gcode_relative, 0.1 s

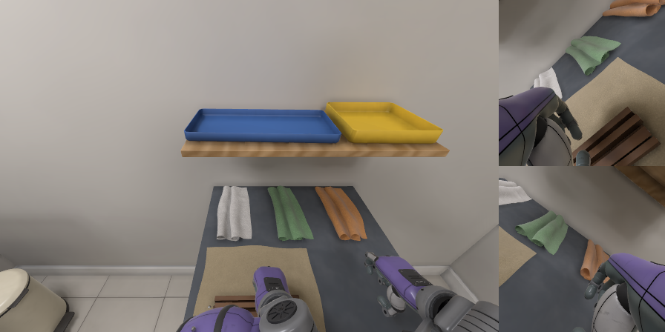R 382 -285 58, 18 0 -98, 98 1 18, 25, tips 16 19 106, 17 74 108, 6 43 74, -10 40 66. L 359 -41 35, 3 14 -99, -100 0 -3, 8, tips 18 -31 106, 18 -63 108, 7 -43 74, -10 -40 66. Base. Head 0 36. Camera 183 0 541, 81 0 -58, 0 -100 0

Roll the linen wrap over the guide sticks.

T2 G91 G1 X4.2 Y12.5 Z3.4 A-1.2 B-0.2 C0.0 S11.1
